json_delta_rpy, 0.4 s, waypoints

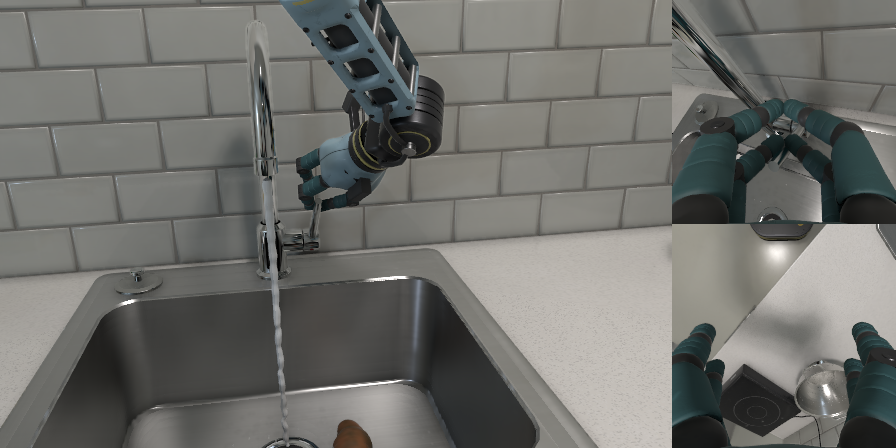R 459 14 367, 0 0 -100, 0 100 0, 112, tips 19 -66 131, 19 66 131, -19 66 131, -19 -66 131. L 436 700 137, 19 81 -55, 87 -40 -28, 0, tips 19 6 130, 19 -7 130, -19 -7 131, -19 8 132. Camera -118 206 354, 72 60 -34, 63 -78 -3

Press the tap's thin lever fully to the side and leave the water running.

{"right": {"position": {"x": -0.7, "y": -0.4, "z": 0.3}, "rotation": {"roll": 0.1, "pitch": -0.1, "yaw": 0.0}}, "left": {"position": {"x": 7.2, "y": -19.9, "z": 52.1}, "rotation": {"roll": -0.6, "pitch": 0.5, "yaw": -0.2}, "grip": 1.00, "thumb": {"thumb_x": 0.0, "thumb_y": 60.8, "thumb_z": 1.0}, "index": {"index_x": 0.0, "index_y": -59.5, "index_z": 1.2}, "middle": {"middle_x": 0.0, "middle_y": -58.7, "middle_z": -0.3}, "ring": {"ring_x": 0.0, "ring_y": 56.6, "ring_z": -0.8}}}
